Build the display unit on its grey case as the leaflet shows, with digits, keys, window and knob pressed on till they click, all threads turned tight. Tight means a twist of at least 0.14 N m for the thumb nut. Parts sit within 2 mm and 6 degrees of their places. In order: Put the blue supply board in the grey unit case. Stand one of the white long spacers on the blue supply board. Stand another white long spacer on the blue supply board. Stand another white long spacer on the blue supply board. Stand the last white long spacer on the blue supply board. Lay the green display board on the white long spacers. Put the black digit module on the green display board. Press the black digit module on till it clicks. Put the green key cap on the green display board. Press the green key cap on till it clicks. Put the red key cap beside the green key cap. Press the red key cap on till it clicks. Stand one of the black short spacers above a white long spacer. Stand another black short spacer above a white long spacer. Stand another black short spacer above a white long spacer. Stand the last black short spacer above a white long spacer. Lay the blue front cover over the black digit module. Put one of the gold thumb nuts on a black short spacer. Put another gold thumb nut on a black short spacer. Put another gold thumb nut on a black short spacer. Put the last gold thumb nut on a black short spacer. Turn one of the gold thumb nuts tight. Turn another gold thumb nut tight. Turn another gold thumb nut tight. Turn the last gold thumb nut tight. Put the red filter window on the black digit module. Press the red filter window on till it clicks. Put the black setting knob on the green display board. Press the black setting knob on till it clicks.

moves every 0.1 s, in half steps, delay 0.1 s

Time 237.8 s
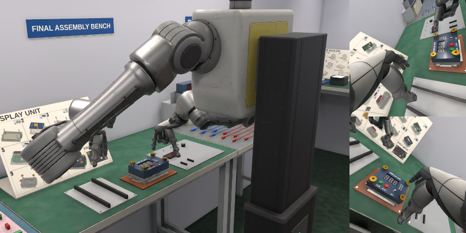C517 R489630571500600500425500566073t509490633i517612634m506547580r489543571e573601610 L430628549500600500498500400084t511499633i526399635m507399635r489457571e430578436

Re524530453
Re530536440
Re522524453
hold
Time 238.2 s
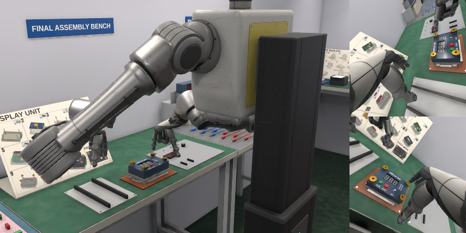C517 R489630571501600500425500566073t509490633i517612634m506547580r489543571e577606602 L430628549500600500498500400084t511499633i526399635m507399635r489457571e430578436

R502500500
hold
hold
hold
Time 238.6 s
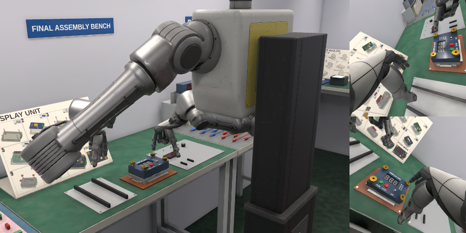C517 R489630571500600500425500566073t509490633i517612634m506547580r489543571e578608599 L430628549500600500498500400084t511499633i526399635m507399635r489457571e430578436

R500494498500490500500t501504501i500494501 L500490490
R496490497500476500500t501507501i500491501 L494484477
R488490496500452500500t502509501i500489501 L484484453
R483492495500430502500t502510500i500490500e501446589 L473486431
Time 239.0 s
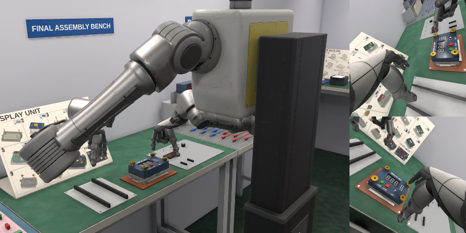C517 R488629571500600500417500556063t510496634i517604635m506547580r489543571e578605605 L429626546500600500498500400084t511499633i526399635m507399635r489457571e430574432

R479494492500410502500t502510500i500490500e497422613 L464488411
R475494492498398500500t502509500i500490500 L459492402
R475496492498394500500t502509500i500490500 L461498404
R475496492496396499500t502510500i500489500 L465504415
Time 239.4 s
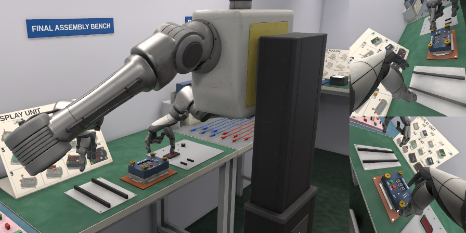C517 R483628569500600502400500505047t511507634i517592635m506547580r489543571e577593622 L422624530499600500498500400084t511499633i526399635m507399635r489457571e431564418

R477496492496402501500t502510500i500489500 L476508439
R477496494496408501500t502509500i500489500 L486512463
R481498495496418499500t501508500i499495500 L497508483
R480498497498426500500t501507500i499495500 L501502494
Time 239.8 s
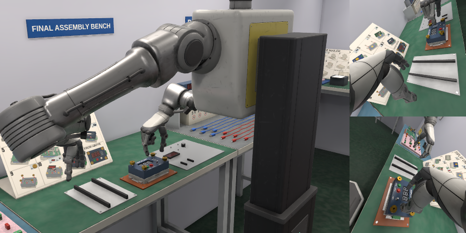C517 R478629567500600501421501439028t513519634i517578636m506547580r489543571e564570640 L417626517500600501498501400084t511499633i526399635m507399635r489457571e432553409

R485498495498436500500t501508500i499496500
R487496496498444500500t500501499i501494499
R488496496498448500500t500499500i500498500
R488498496500450498500t500501500i500499500
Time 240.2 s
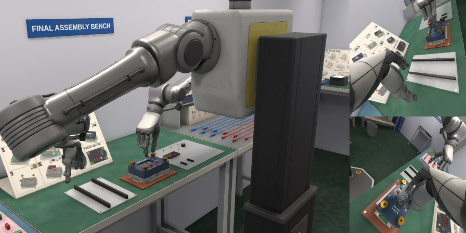C517 R474629566499600501457500410017t515527634i516573635m506547580r489543571e545549645 L416627516500600500498500400084t511499633i526399635m507399635r489457571e433553408

R490500496500452498500t500502500i500498500
R490498496500454500500t501507499i501493498m500500498r500500498
R489498494500448500500t500502500i499500500m500501500r500501500
R487498494500442498500t500501500i500499500m500500501r500500501
